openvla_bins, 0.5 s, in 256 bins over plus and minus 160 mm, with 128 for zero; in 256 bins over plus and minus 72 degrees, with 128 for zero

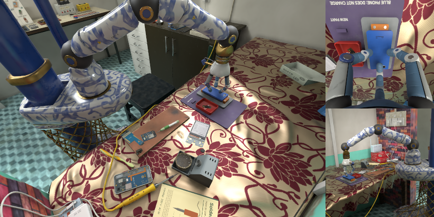R 269 -103 746, 7 70 71, 97 -21 11, 38, tips 0 -27 147, 24 13 147, -23 13 147. Base. Camera 541, -6 -70 -71

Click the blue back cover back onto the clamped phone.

129 136 136 128 128 128 69 128 128 128 128 128 128 128 128 128 128 128 128
